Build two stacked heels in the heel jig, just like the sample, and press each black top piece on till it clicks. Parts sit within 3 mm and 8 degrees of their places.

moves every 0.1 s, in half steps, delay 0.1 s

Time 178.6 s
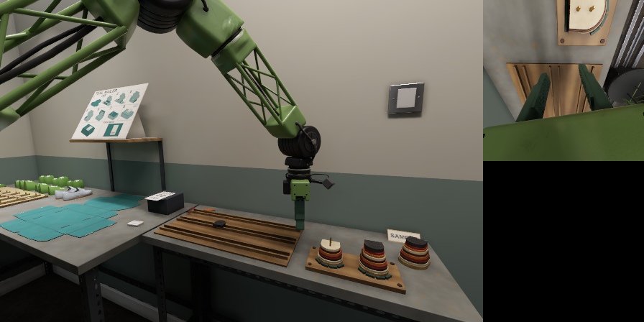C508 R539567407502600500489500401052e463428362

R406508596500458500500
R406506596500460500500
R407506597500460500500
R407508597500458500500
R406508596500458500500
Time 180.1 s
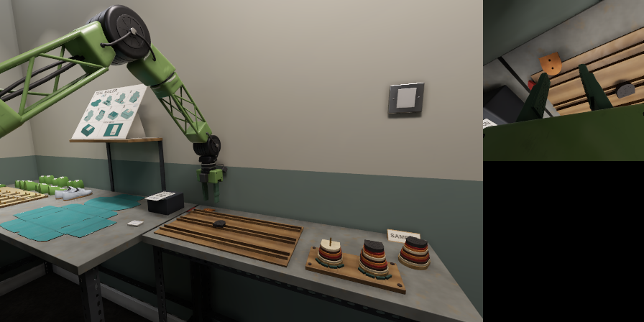C508 R466572482503600501584498446052e420431408

R485502518
R498500504501498502500
hold
hold
R502516499
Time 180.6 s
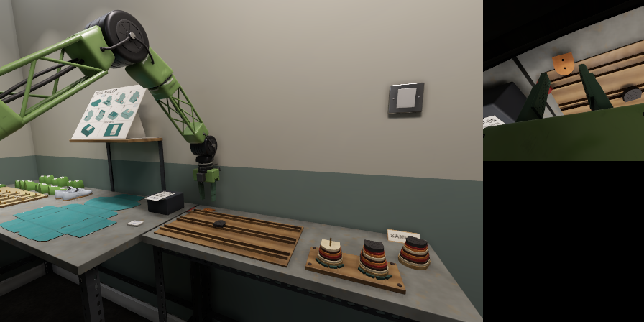C508 R464573485503600502586498449052e419432410

R502530499
R502538499
R500532500
R501528502
R501524502
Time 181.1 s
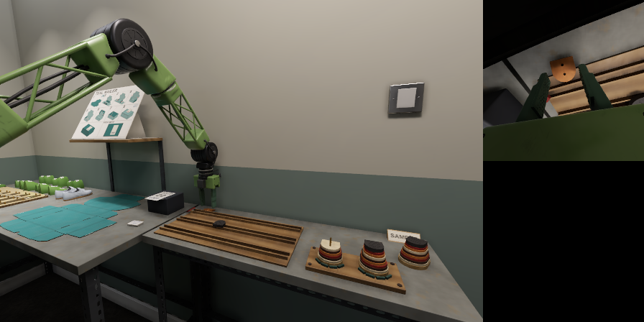C508 R465581485503600501586498449052e421437413

R500520500
R500514500
R500508500
hold
hold
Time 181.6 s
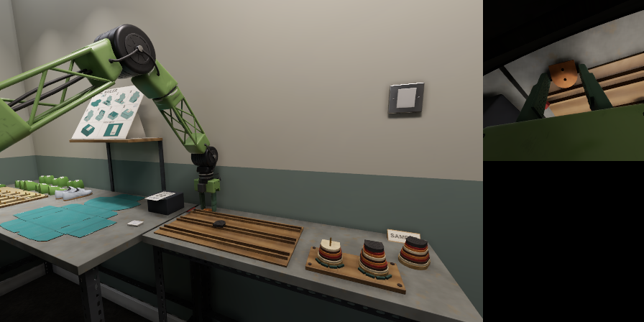C508 R465584485503600502586499449052e422438414

R500502500500500500483
hold
hold
hold
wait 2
R505488494
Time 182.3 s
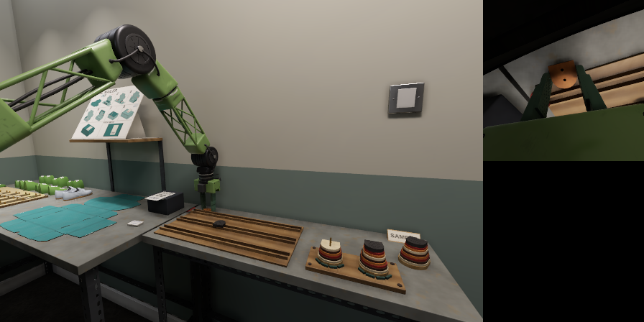C508 R465584485503600502586499449044e422439414

R516466484502500499500
R538456461503498498500
R565464432504498499500
R583476417504498499500
R590482409504498499500
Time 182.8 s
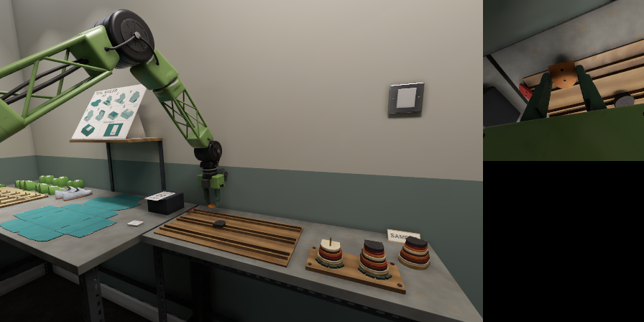C508 R475576474504600505587499450044e428430402

R592484408505498497500
R592484405505498497500
R591484407505498497500
R594484407505498497500
R594486407505498497500
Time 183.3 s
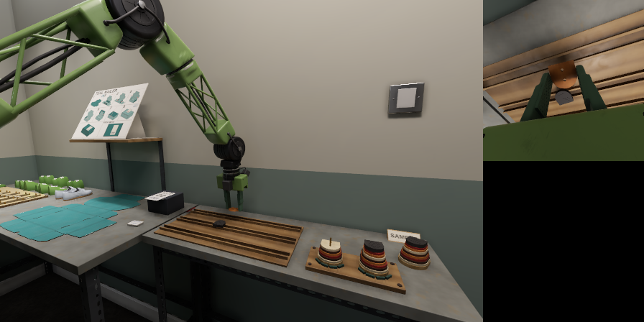C508 R500572449506599510588500452044e443425384

R594486407504498499500
R592484408504498499500
R592484408505498497500
R592486408505498497500
R592486405505498497500
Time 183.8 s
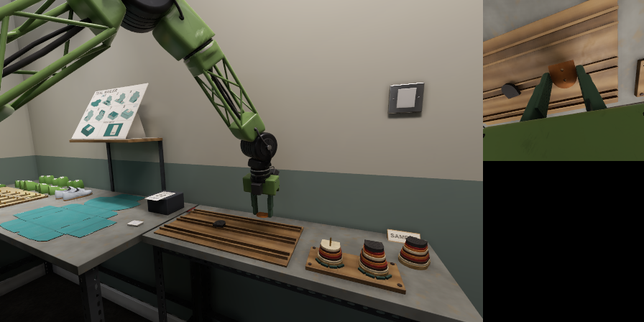C508 R525568423507599515589500454044e456423365

R592484405505498497500
R592484408505498497500
R591486411505498497500
R589486411505498497500
R577486421503498498500
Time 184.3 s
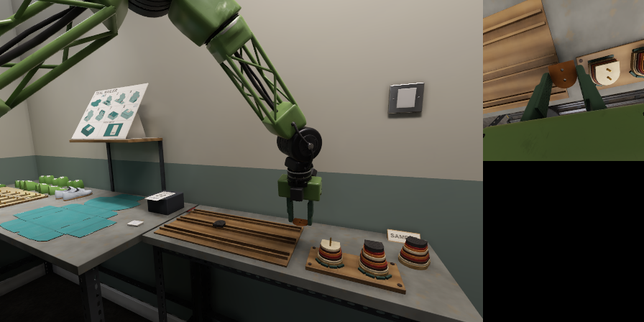C508 R550564398509598520590500456044e468425347

R558492440503498498500
R536496465
hold
R503498498
R500500500
